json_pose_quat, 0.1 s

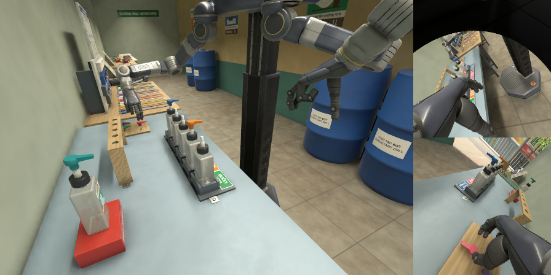R 468 -316 867, 0 0 -100, 16 99 0, 40, tips 15 19 124, 24 74 126, 6 74 125, -10 40 66, -21 39 59. L 242 449 1036, -1 0 -100, 0 100 0, 94, tips 15 8 124, 24 -101 125, 6 -101 125, -10 -40 66, -21 -39 60. Base. Camera 759 663 1222, -53 -71 -46, -79 62 -5
{"right": {"position": [0.468, -0.316, 0.867], "rotation": [0.000, -0.080, -0.997, -0.001], "gripper": 0.040, "thumb": [0.015, 0.019, 0.124], "index": [0.024, 0.074, 0.126], "middle": [0.006, 0.074, 0.125], "ring": [-0.010, 0.040, 0.066], "little": [-0.021, 0.039, 0.059]}, "left": {"position": [0.242, 0.449, 1.036], "rotation": [0.003, 0.000, -1.000, -0.001], "gripper": 0.094, "thumb": [0.015, 0.008, 0.124], "index": [0.024, -0.101, 0.125], "middle": [0.006, -0.101, 0.125], "ring": [-0.010, -0.040, 0.066], "little": [-0.021, -0.039, 0.060]}, "base": [0.000, 0.000, 0.000]}

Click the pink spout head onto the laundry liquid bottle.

{"right": {"position": [0.469, -0.327, 0.864], "rotation": [0.001, -0.076, -0.997, 0.000], "thumb": [0.016, 0.019, 0.124]}, "left": {"thumb": [0.015, 0.008, 0.125], "index": [0.024, -0.101, 0.126]}}
